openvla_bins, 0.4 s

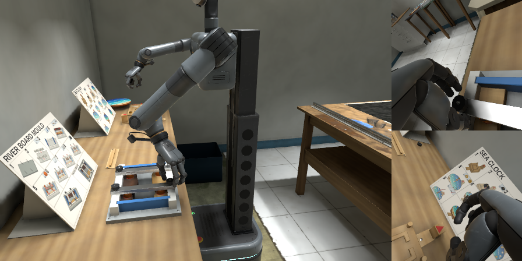R -387 -266 1752, 2 94 35, -75 25 -62, 11, tips 17 27 108, 26 65 109, 6 44 75, -13 40 66. L -88 171 973, 2 93 36, -77 -22 60, 43, tips 18 -17 123, 26 -76 124, 6 -77 124, -13 -42 62. Base. Camera 590, -2 -93 -36

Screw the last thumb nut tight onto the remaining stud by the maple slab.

128 128 128 128 128 128 30 128 128 128 128 128 128 128 128 128 128 128 128 128 117 124 128 128 128 108 128 128 128 128 128 128 128 128 128 128 129 130 128 128 128
